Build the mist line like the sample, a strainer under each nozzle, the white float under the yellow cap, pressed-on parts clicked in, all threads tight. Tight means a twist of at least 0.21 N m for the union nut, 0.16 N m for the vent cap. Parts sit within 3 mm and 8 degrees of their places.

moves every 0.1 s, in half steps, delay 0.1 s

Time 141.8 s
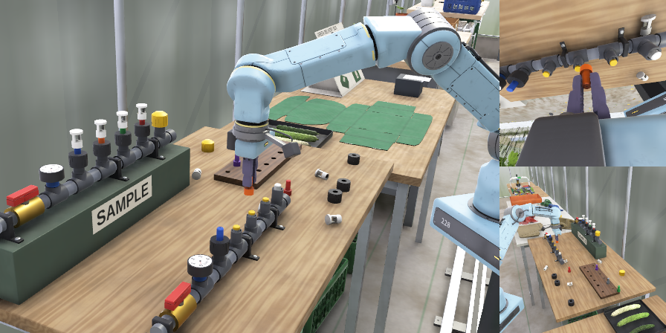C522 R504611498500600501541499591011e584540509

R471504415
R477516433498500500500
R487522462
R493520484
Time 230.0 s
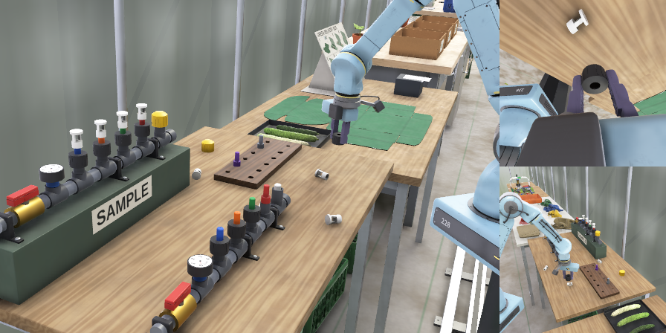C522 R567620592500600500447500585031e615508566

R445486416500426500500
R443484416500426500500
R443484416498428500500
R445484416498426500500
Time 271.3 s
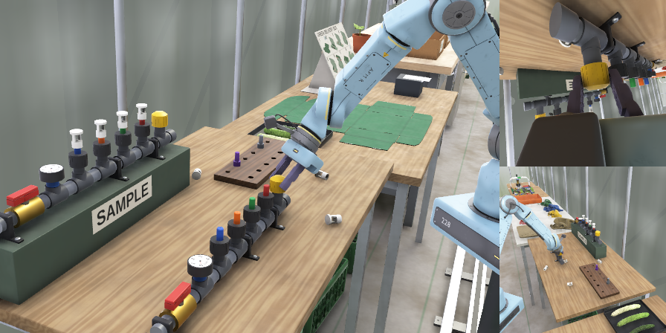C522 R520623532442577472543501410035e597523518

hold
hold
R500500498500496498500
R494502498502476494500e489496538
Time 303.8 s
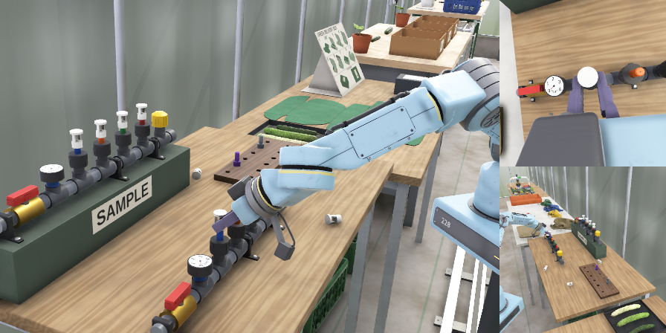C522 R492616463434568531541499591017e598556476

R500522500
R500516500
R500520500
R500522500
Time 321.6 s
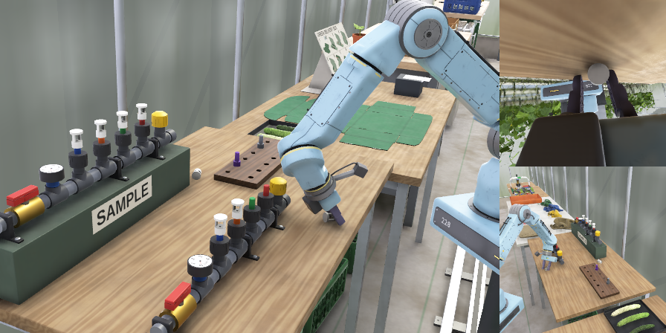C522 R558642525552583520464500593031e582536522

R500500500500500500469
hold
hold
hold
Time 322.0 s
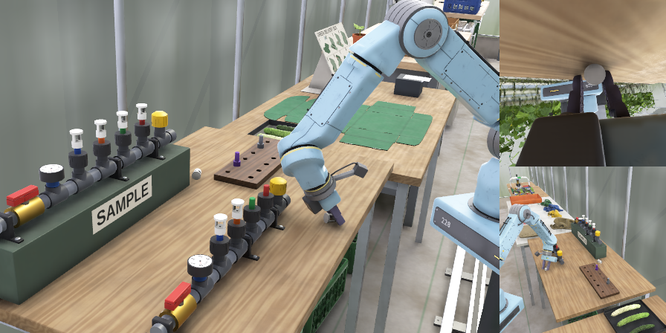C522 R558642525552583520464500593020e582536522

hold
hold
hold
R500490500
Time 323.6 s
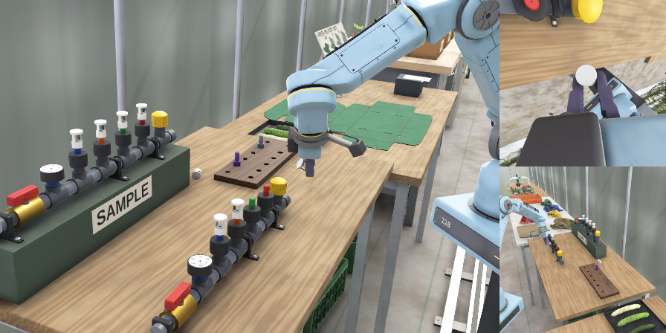C522 R535609512507590542520457588018e601524507

R422500457517536571500
R422500459513534574500
R424504457509532574500
R435510463505526566500
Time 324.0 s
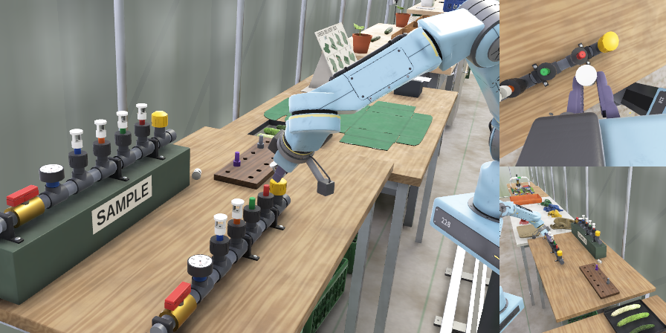C522 R518608503475579557564469571018e603534490

R447514470502520554500
R465518479499512538500
R482520491499506520500
R494514498
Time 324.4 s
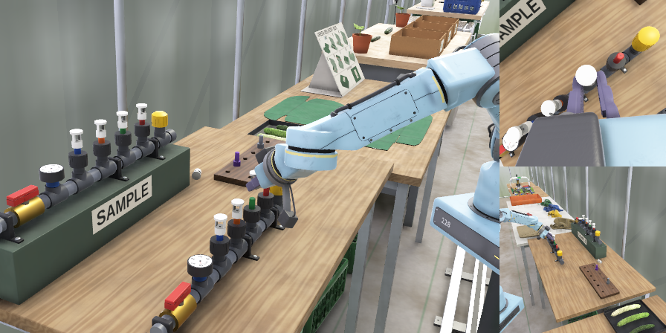C522 R506611496455563564581498559018e603547477

hold
hold
hold
hold
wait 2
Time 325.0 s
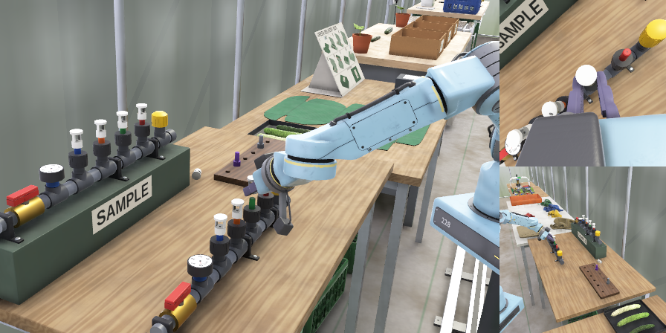C522 R505613496454562564581500558018e603549476

R500508500500500504500
R500518500498500506500
R500524500
R500522502
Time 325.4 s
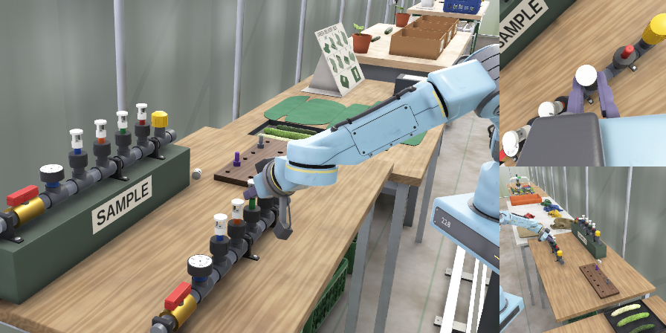C522 R505616496453561563581503558018e603550475

R500520502
R500518500
R500518500
R500522500
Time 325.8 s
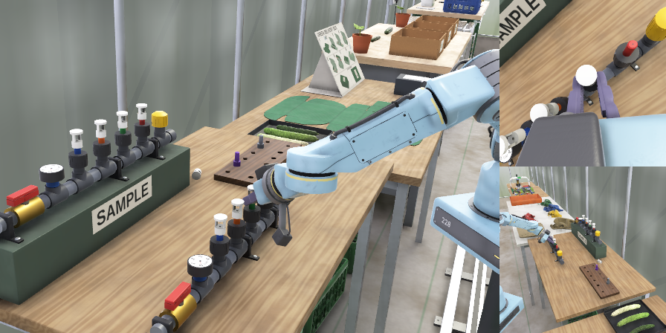C522 R505618496452560564581503558018e603552474

R500522500
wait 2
R500516500
R500510500
R500504500
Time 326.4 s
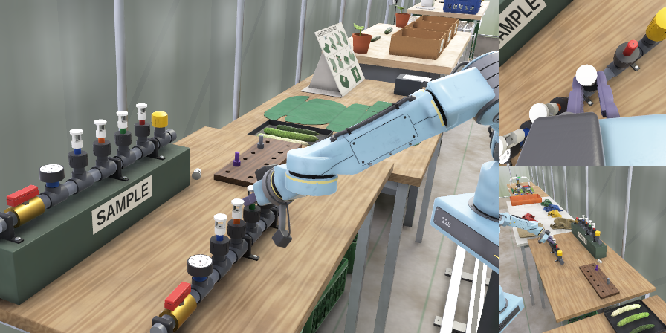C522 R505618496452560564581503558018e603552474

R500500500
R500498500
hold
hold
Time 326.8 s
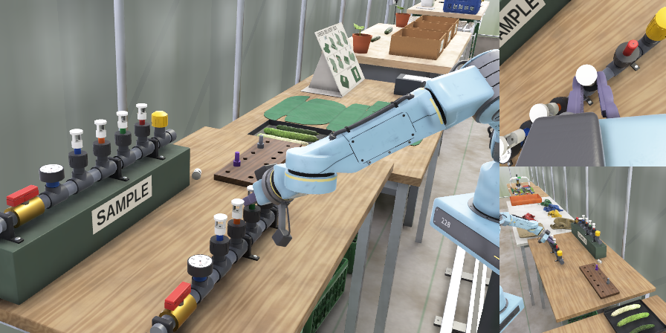C522 R505618496453561564581502558018e603552474

R500498500498500502525
hold
hold
hold
hold
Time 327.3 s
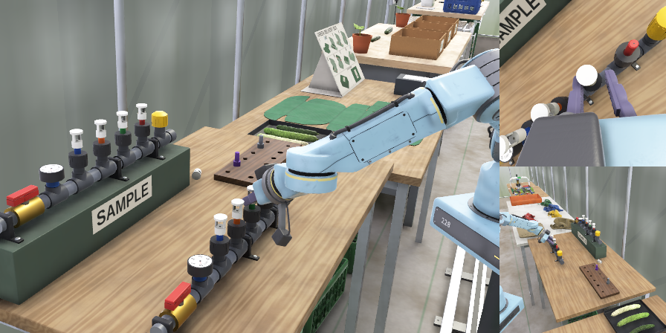C522 R505618496452561563581504558037e603552474

hold
R504496496
R507488486
R513466475
R517442467
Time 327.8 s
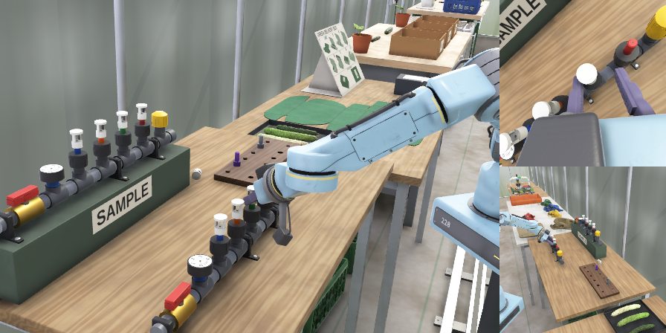C522 R506617495452561563581504558043e604551474

R510426488500496496500
R493418524498492492500
R474432565495486486500
R462464594493478482500
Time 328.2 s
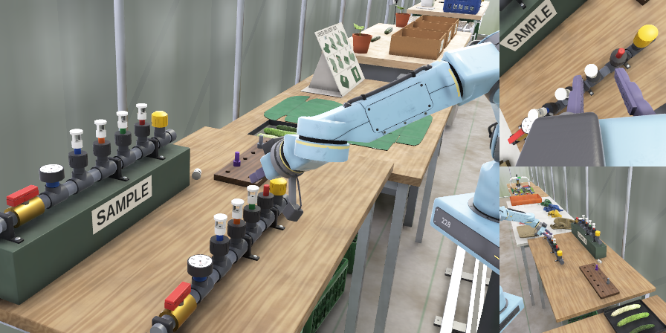C522 R507602493452563561580502561043e607542478

R458488608491472480500
R458498612491472480500
R458500610491472482500
R456502610491470482500
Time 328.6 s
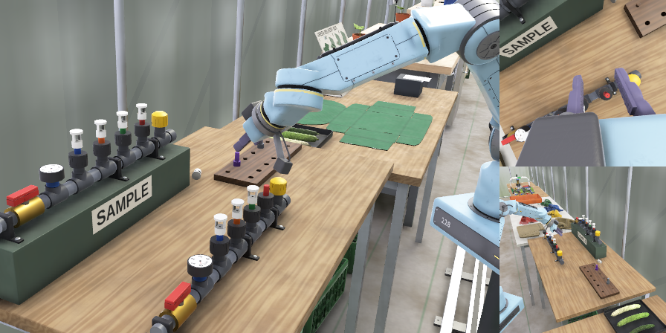C522 R498597518451574546564494576043e597529504

R458502608491470484500
R460502602492470488500
R462500598494470488500
R462500600494470490500
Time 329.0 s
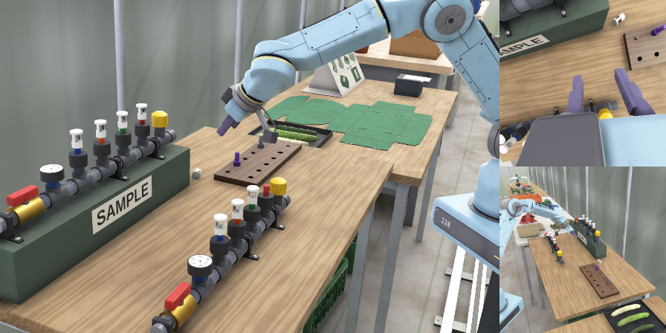C522 R490597539451581532547494588043e591526522

R460506604492470490500
R462514604492470492500
R462528602492468494500
R465558589494472494500
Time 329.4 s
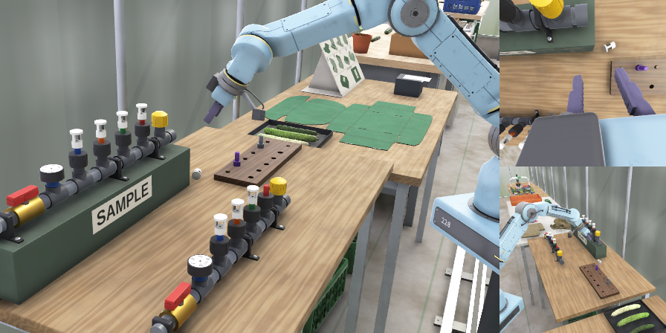C522 R481598561452586517526496597043e583530547

R473586571494478496500
R482604547496484498500
R489608530498492500500
R494596510500496500500
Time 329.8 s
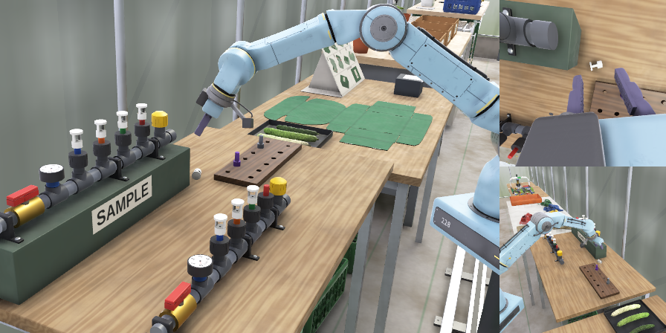C522 R475615578453588504509500600043e576543565

R498578504
R502550502
R502530500
R500512500
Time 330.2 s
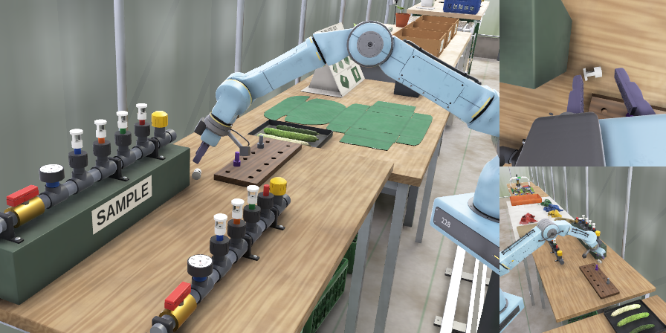C522 R475632579453588503507500600043e571552568

hold
hold
hold
hold
R500508496
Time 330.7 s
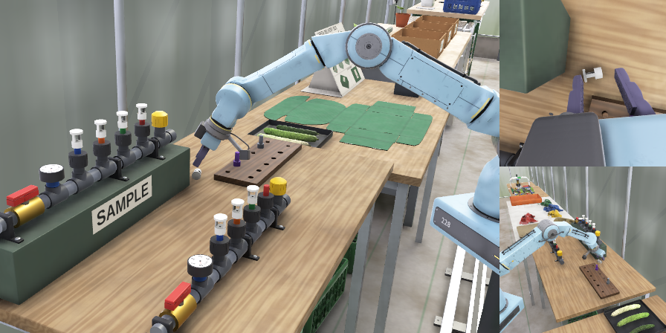C522 R474634579453588503507500600043e571553568

R502518494
R502532496
R500536498
R498530500
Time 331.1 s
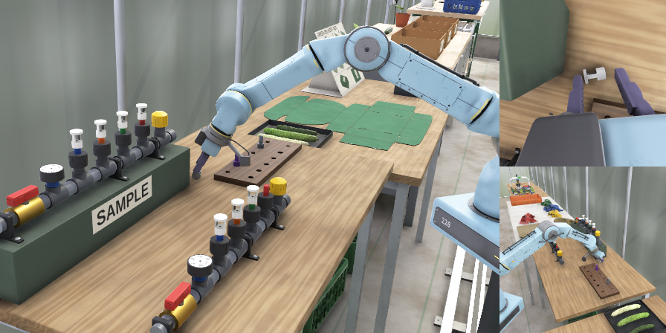C522 R475639578453588503507500600043e570554567

R500520502
hold
hold
hold
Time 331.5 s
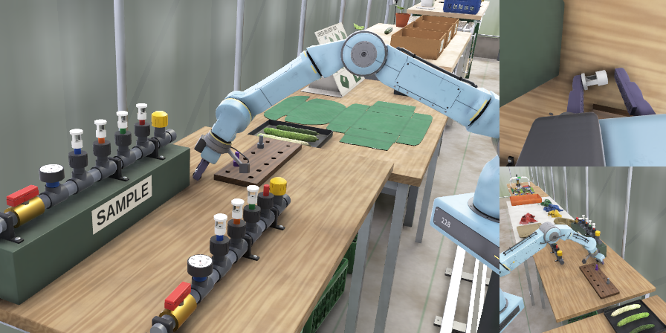C522 R475642579453588503507500600043e569557568

hold
R500500500500498500480
hold
hold
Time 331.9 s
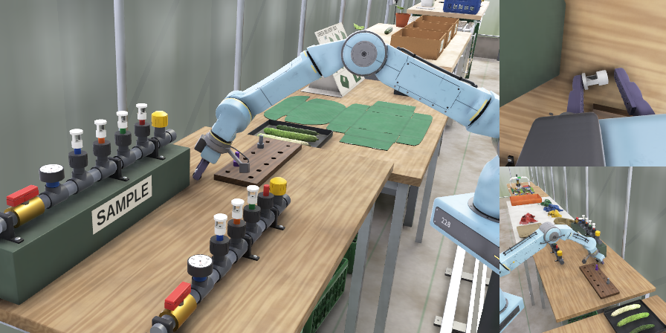C522 R475642579453588503506500600034e569557568

hold
hold
hold
hold
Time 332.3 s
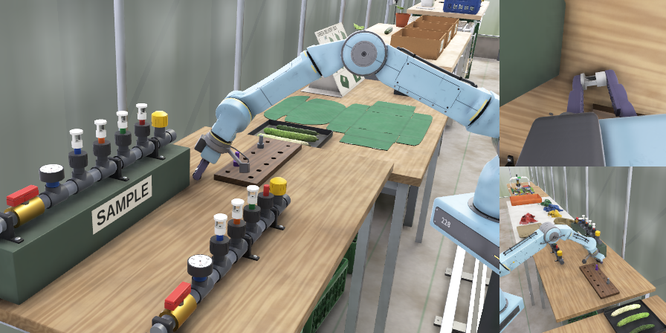C522 R475642579453588503506500600030e569557568

R500492500500500500490
R500478500
R506462494498510496500
R513452485496522492500
R525460473496538490500
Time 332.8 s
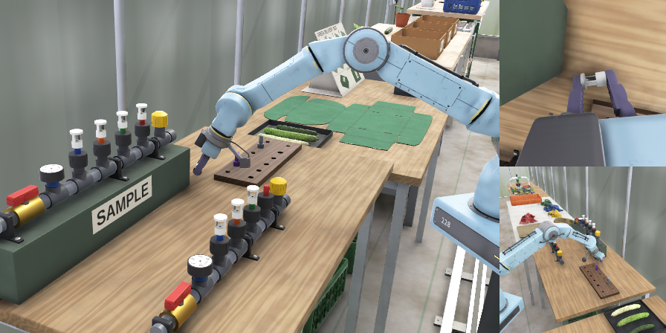C522 R475638578454589504509501600030e570554567

R539480464496556488500
R544494458496566488500
R544500456498568490500
R544504458502568492500
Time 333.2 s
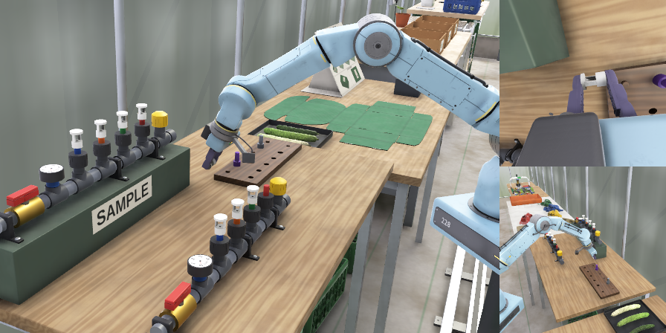C522 R483632571464592516546503589030e572547550

R544504456504570496500
R546506456506570498500
R544508456508568500500
R544514458512566504500
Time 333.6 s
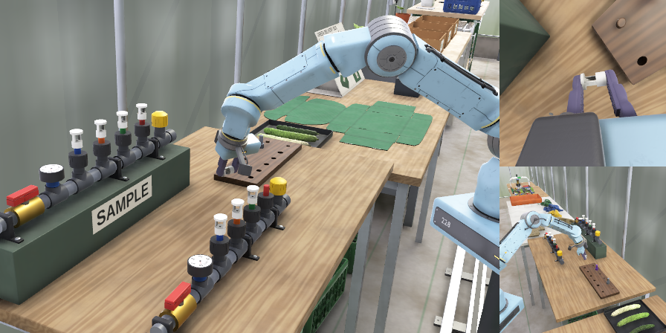C522 R492632562480593532584499554030e573547529

R543518460514562505500
R529526473510544504500
R514536487506522502500
R506534498
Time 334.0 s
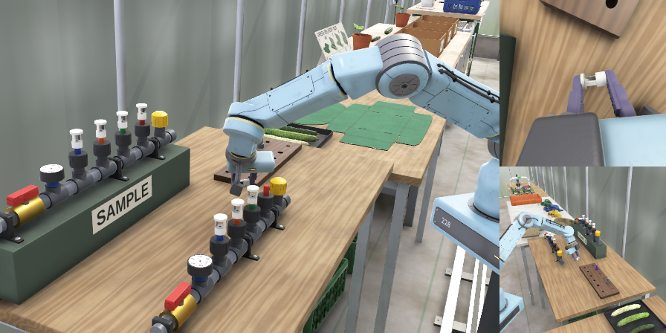C522 R501636554494589546599500513030e574554512

R502526498
R500514498
hold
hold
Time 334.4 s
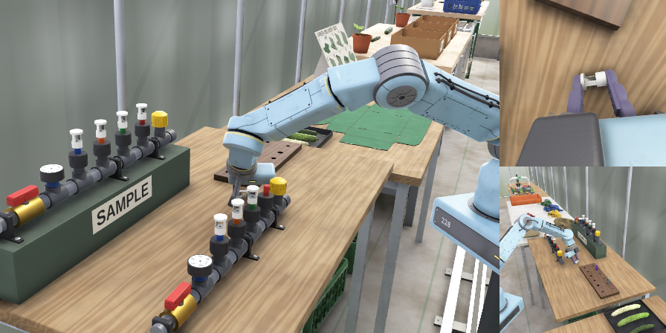C522 R501642553495588547600500510030e573558510

R500500500
R500500500500500500510
R500500500500500500509
hold
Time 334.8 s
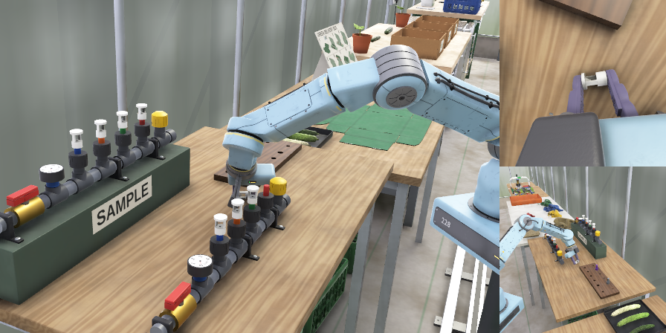C522 R501642553495588547600500510036e573558510

hold
hold
R498492500
R496480500
R498456500500498498500
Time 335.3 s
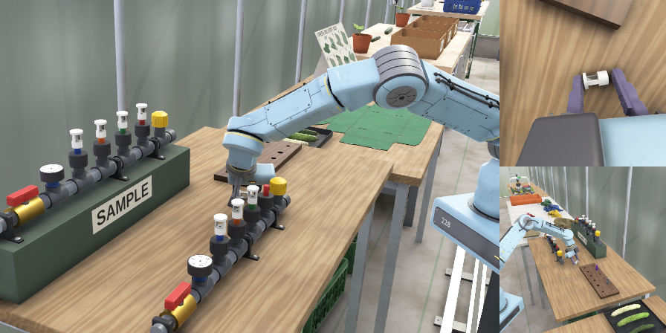C522 R501641553495588547599500510039e573557510

R500434500498494496500
R502442498491478482500
R506472498487456464500
R506494500480444457500
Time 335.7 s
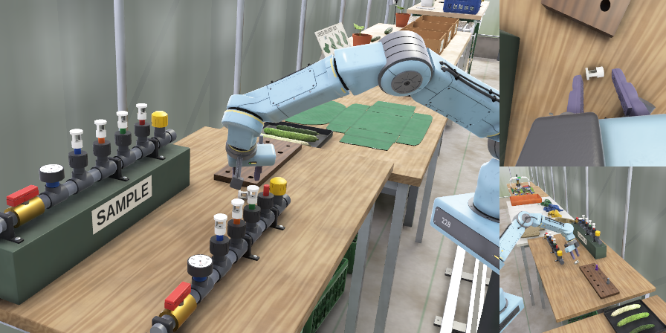C522 R501629553499591542597491523039e575550516

R506498498476440457500
R506500498474438459500
R508502496472438461500
R508502496471436463500
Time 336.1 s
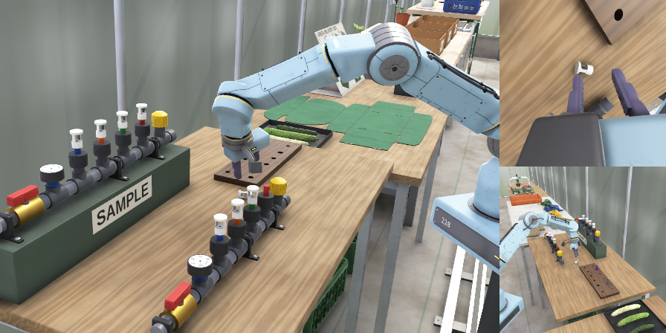C522 R502629552511595530574473561039e572550526

R506500496469436467500
R506500496465436469500
R508500496463438471500
R506508498463442477500
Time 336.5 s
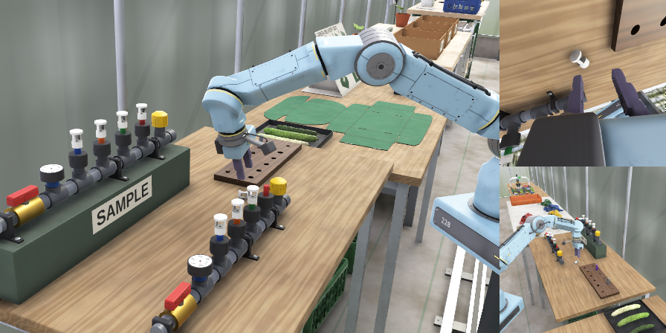C522 R504629551527595513523481595039e567555540

R506516498467450481500
R504522498477468487500
R500524498490486494500
R500516500
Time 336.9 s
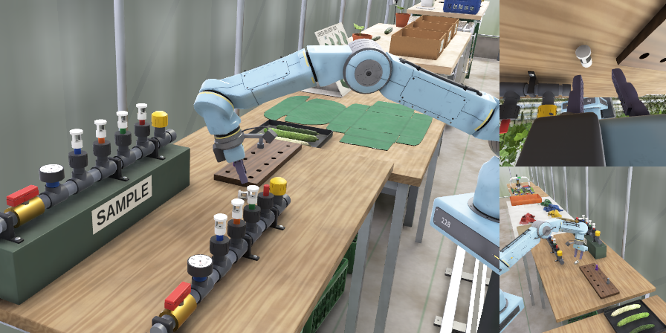C522 R505632551535593503492499600039e565560544

hold
hold
hold
hold
R506508498500500502492
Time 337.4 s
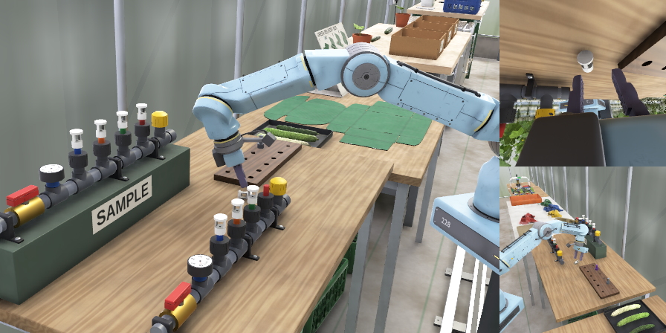C522 R505634551536593503491500600039e564562545

R510518496
R512528496
R514536499
R512530502502502500500
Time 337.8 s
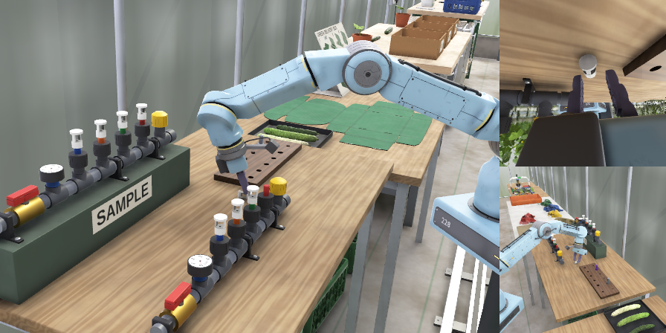C522 R507639550535594503491500600031e565560544

R508518504
hold
hold
hold
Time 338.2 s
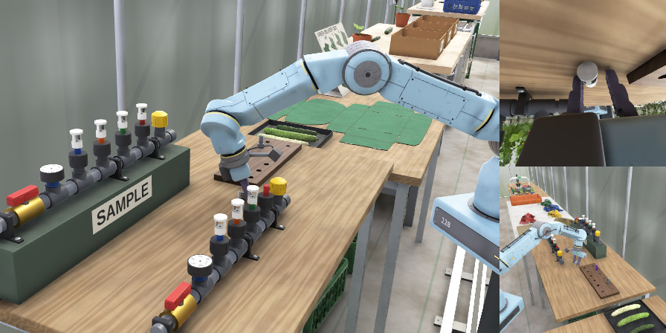C522 R509642550535594504491499600031e565560544

hold
R500500500500500500469
hold
hold
hold
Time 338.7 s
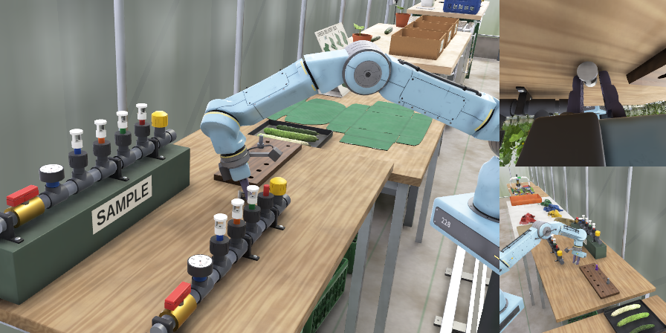C522 R509642550535594504491499600018e565560544

hold
hold
R500498500
R500486500
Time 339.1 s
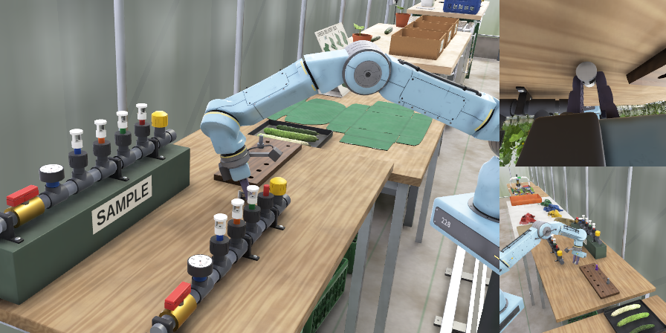C522 R509642550535594504491499600017e565560544

R500468500500500502500
R500442496504502504500
R502420488510508510500
R503410470525518525500
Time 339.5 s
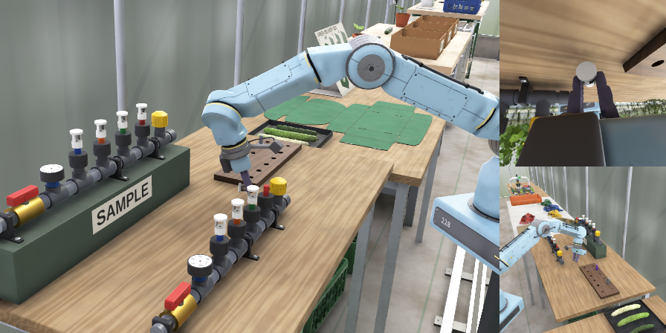C522 R509635550534594504492498600017e567556543

R504414456538526539500
R506436448542532546500
R504460448540534549500
R504474448536532551500
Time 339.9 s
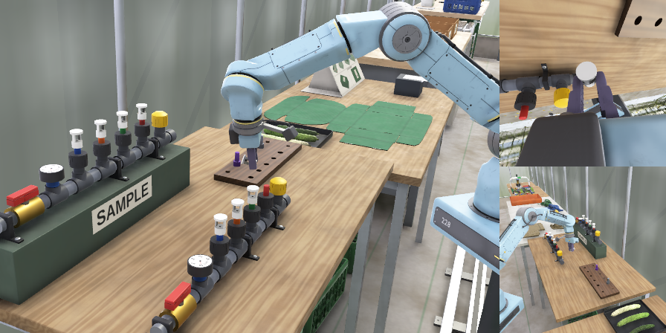C522 R510618542511597524514475596017e579537529

R504482448534530555500
R506486448530530557500
R506486448526528559500
R506488448524528561500
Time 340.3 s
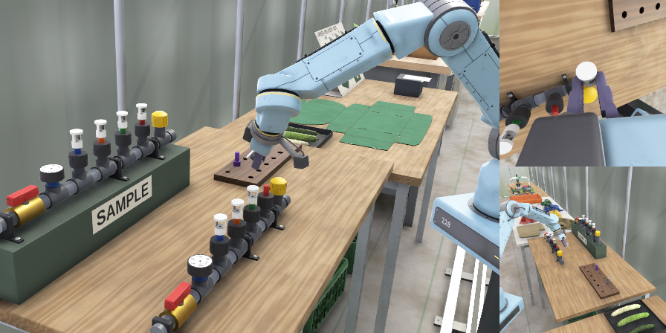C522 R511613530482586548548465580017e592532507

R506488448522526563500
R506490448520522561500
R506494450518518559500
R506500456514512553500
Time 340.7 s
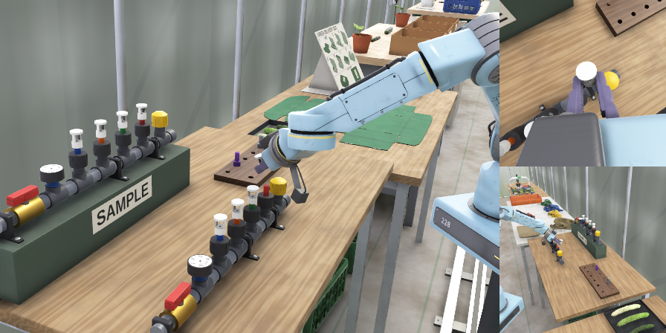C522 R512611519458561567575481564017e605540481

R505508472507506536500
R501512486503504518500
R500512496500502508500
hold
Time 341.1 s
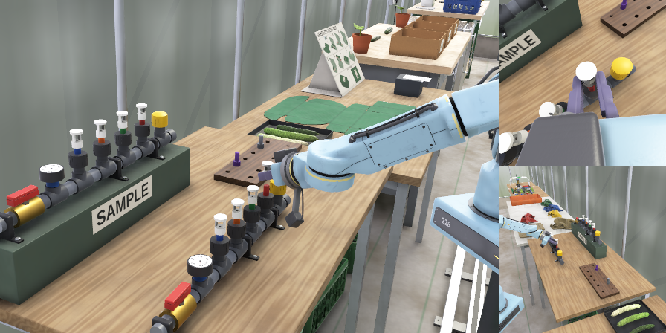C522 R513612512447543574581499558017e613554466

hold
hold
hold
hold
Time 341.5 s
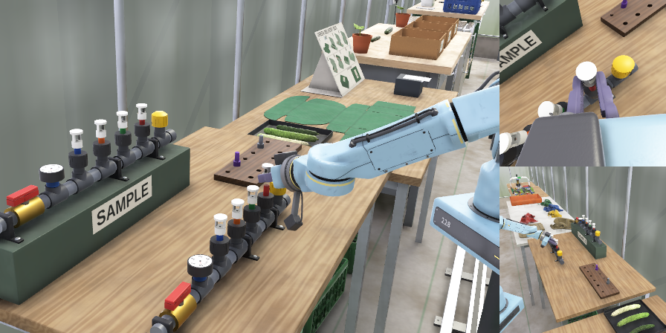C522 R513612512447542574581500558017e613555465

hold
R500510502502500498500
R500518502
R500524500
R502524500
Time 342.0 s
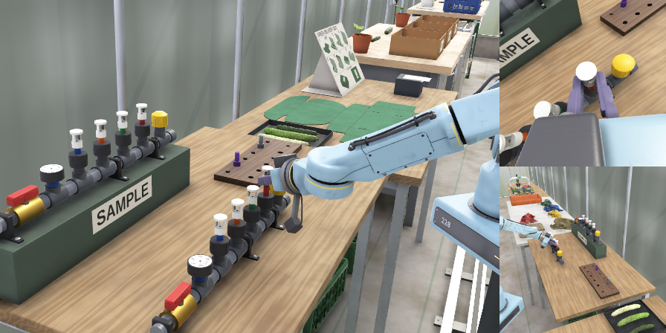C522 R513614512447542574581499558017e613557465

R500520500
R500516500
R500518500
R500522500
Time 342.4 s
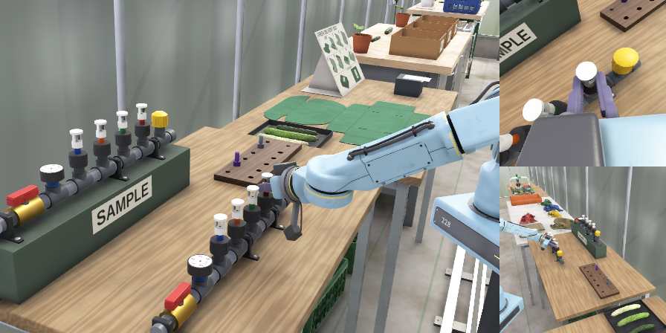C522 R513618512447541574581499558017e612560463

hold
hold
hold
R500514500
R500510500
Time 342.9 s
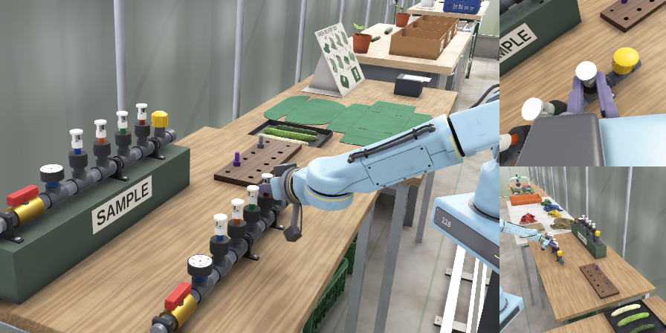C522 R513618512447540574581499558017e612560463

R500504500
R500500500
R500498500498500498500
hold
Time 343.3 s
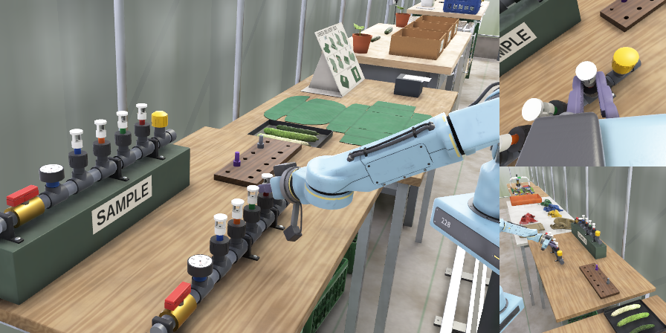C522 R513618512447541574581499558017e612560464

hold
R500498500500500498527
hold
hold
